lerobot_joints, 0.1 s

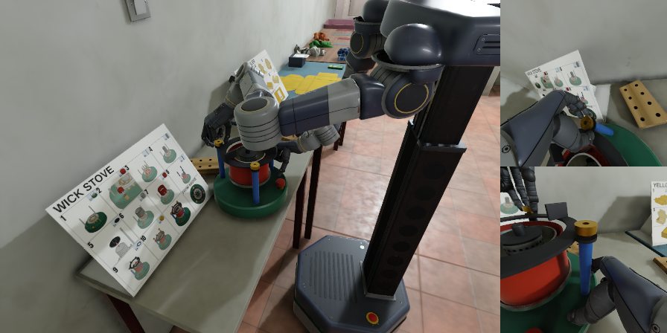R joints 59 22 -134 106 -38 -84 133, 378 -10 71, 44 41 -80, 74 -67 6, 76, tips 16 1 124, 23 92 126, 6 93 125, -10 41 66, -21 39 59. L joints 14 80 -90 85 44 -95 98, 549 53 211, 0 0 -100, -88 -48 0, 32, tips 15 -23 124, 24 -70 125, 7 -70 126, -10 -40 66, -21 -39 59. Torso joints 631. Base. Camera 265 827 700, 18 -78 -59, -98 -20 -4
{"right_j1.pos": 59.0, "right_j2.pos": 21.6, "right_j3.pos": -133.6, "right_j4.pos": 105.9, "right_j5.pos": -37.5, "right_j6.pos": -83.8, "right_j7.pos": 133.2, "right_grip.pos": 79, "right_thumb_x.pos": 16.0, "right_thumb_y.pos": 1.2, "right_thumb_z.pos": 124.4, "right_index_x.pos": 23.4, "right_index_y.pos": 92.1, "right_index_z.pos": 125.6, "right_middle_x.pos": 6.3, "right_middle_y.pos": 92.5, "right_middle_z.pos": 125.2, "right_ring_x.pos": -9.8, "right_ring_y.pos": 40.5, "right_ring_z.pos": 65.8, "right_little_x.pos": -20.9, "right_little_y.pos": 38.8, "right_little_z.pos": 59.3, "left_j1.pos": 14.4, "left_j2.pos": 80.2, "left_j3.pos": -90.1, "left_j4.pos": 85.3, "left_j5.pos": 43.6, "left_j6.pos": -94.8, "left_j7.pos": 98.3, "left_grip.pos": 33, "left_thumb_x.pos": 15.1, "left_thumb_y.pos": -23.2, "left_thumb_z.pos": 124.1, "left_index_x.pos": 23.7, "left_index_y.pos": -69.9, "left_index_z.pos": 125.4, "left_middle_x.pos": 6.6, "left_middle_y.pos": -70.3, "left_middle_z.pos": 125.6, "left_ring_x.pos": -9.6, "left_ring_y.pos": -40.0, "left_ring_z.pos": 66.0, "left_little_x.pos": -21.1, "left_little_y.pos": -38.7, "left_little_z.pos": 59.2, "t1.pos": 631.0, "forward.pos": 0.0, "left.pos": 0.0, "turn_left.pos": 0.0}

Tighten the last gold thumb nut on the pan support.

{"right_j1.pos": 58.6, "right_j2.pos": 21.3, "right_j3.pos": -133.7, "right_j4.pos": 104.3, "right_j5.pos": -38.1, "right_j6.pos": -83.6, "right_j7.pos": 133.2, "right_grip.pos": 78, "right_thumb_x.pos": 4.1, "right_thumb_y.pos": 2.4, "right_thumb_z.pos": 123.3, "right_index_x.pos": 23.4, "right_index_y.pos": 92.2, "right_index_z.pos": 125.6, "right_middle_x.pos": 5.3, "right_middle_y.pos": 91.7, "right_middle_z.pos": 126.1, "right_ring_x.pos": -9.9, "right_ring_y.pos": 40.6, "right_ring_z.pos": 65.1, "right_little_x.pos": -21.0, "right_little_y.pos": 38.8, "right_little_z.pos": 58.9, "left_j1.pos": 14.2, "left_j2.pos": 80.3, "left_j3.pos": -90.1, "left_j4.pos": 85.0, "left_j5.pos": 43.8, "left_j6.pos": -94.7, "left_j7.pos": 97.9, "left_grip.pos": 26, "left_thumb_x.pos": 15.1, "left_thumb_y.pos": -27.2, "left_thumb_z.pos": 124.1, "left_index_x.pos": 23.7, "left_index_y.pos": -64.9, "left_index_z.pos": 125.4, "left_middle_x.pos": 6.6, "left_middle_y.pos": -64.3, "left_middle_z.pos": 125.6, "left_ring_x.pos": -9.6, "left_ring_y.pos": -39.9, "left_ring_z.pos": 65.9, "left_little_x.pos": -20.9, "left_little_y.pos": -38.6, "left_little_z.pos": 59.1, "t1.pos": 630.4, "forward.pos": 0.0, "left.pos": 0.0, "turn_left.pos": 0.0}
